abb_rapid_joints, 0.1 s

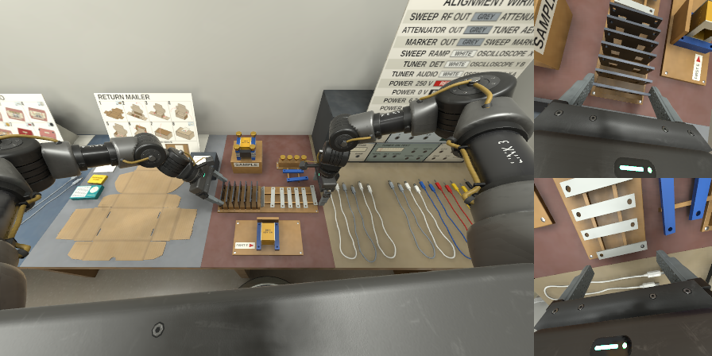R joints 92 30 -122 103 -59 -5 74, 489 -244 60, 0 0 -100, 100 -6 0, 110. L joints 80 38 -108 97 -39 11 53, 506 143 74, -4 -58 -82, -100 8 0, 95. Torso joints 785. Base. Head -4 54. Camera 123 -6 671, 58 -4 -81, -8 -100 0
T_ROB_R: MoveAbsJ [92.3,30.2,-122.2,103.2,-59.2,-4.9,74.3], vmax, fine, tool0;
T_ROB_R: g_MoveTo 110.0;
T_ROB_L: MoveAbsJ [80.3,38.3,-108.3,96.6,-38.5,11.3,53.1], vmax, fine, tool0;
T_ROB_L: g_MoveTo 95.4;
Set_torso [784.6];
Set_base [0.0,0.0,0.0];
Set_head [-4.4,54.1];

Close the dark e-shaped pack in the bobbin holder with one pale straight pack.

T_ROB_R: MoveAbsJ [92.3,30.3,-122.2,103.4,-59.2,-4.9,74.3], vmax, fine, tool0;
T_ROB_L: MoveAbsJ [81.2,38.7,-107.8,97.7,-39.3,11.3,53.9], vmax, fine, tool0;
T_ROB_L: g_MoveTo 84.0;
